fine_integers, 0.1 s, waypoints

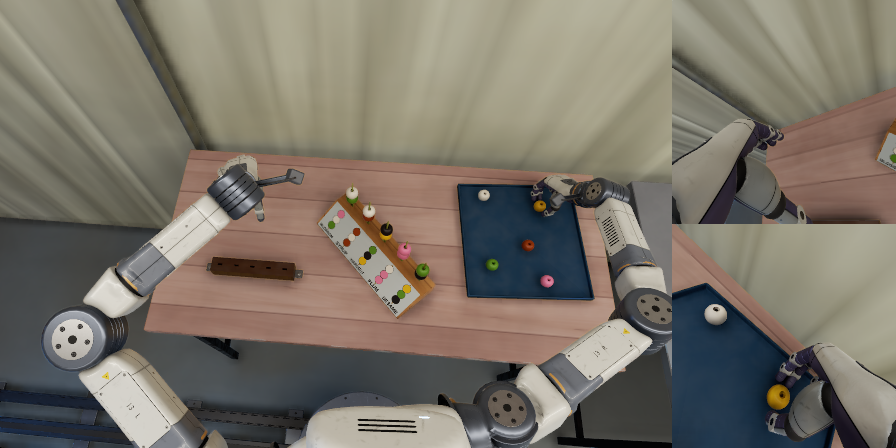R 529 -647 27, -8 13 -99, 99 -8 -9, 38, tips 15 19 125, 24 72 126, 6 72 126, -10 40 66, -22 39 60. L 616 91 306, 0 0 -100, -100 0 0, 96, tips 15 12 123, 21 -106 124, 4 -106 125, -13 -107 122, -28 -104 102. Base. Camera 128 25 1151, 40 -9 -91, -25 -97 -2
52915,-64656,2723,-22026,-20252,-468,3785,1535,1895,12465,2385,7208,12581,644,7152,12564,-1001,4005,6570,-2164,3886,5957,61555,9125,30569,22214,-22213,-1,9600,1505,1197,12309,2111,-10565,12424,398,-10618,12530,-1256,-10691,12154,-2816,-10436,10223,0,0,0

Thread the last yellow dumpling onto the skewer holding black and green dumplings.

52938,-64625,2326,-22028,-20265,-457,2503,1538,2513,12466,2384,6392,12574,644,6382,12560,-1007,4001,6580,-2088,3861,5931,61526,9018,30583,22215,-22212,1,9600,1504,1197,12309,2112,-10565,12424,399,-10618,12530,-1256,-10691,12154,-2816,-10436,10223,13,42,0
